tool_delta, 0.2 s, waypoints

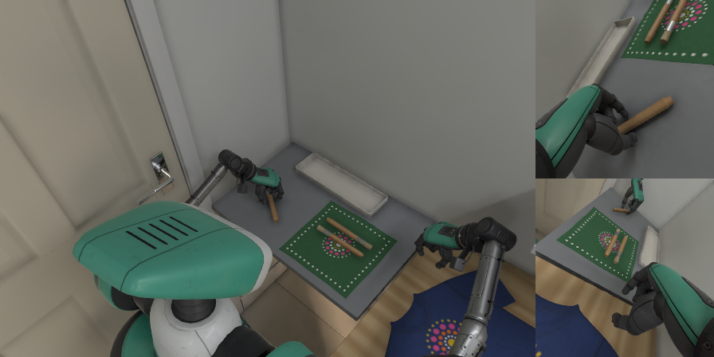R 322 977 619, -2 100 2, -66 -3 75, 21, tips 15 22 125, 15 72 125, 6 44 74, -10 40 66, -21 39 59. L -93 1071 933, -1 100 0, -98 -1 -19, 17, tips 15 -24 125, 16 -69 126, 6 -43 74, -10 -40 66, -21 -39 60. Base. Camera 1090, -7 72 69, 100 10 0

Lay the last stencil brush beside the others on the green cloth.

R500500500500500500501t500500500i500500500m500500500r500500500l500500500 L500500503500500501501t500500500i500499500m500500500r500500500l500500500 B500500500
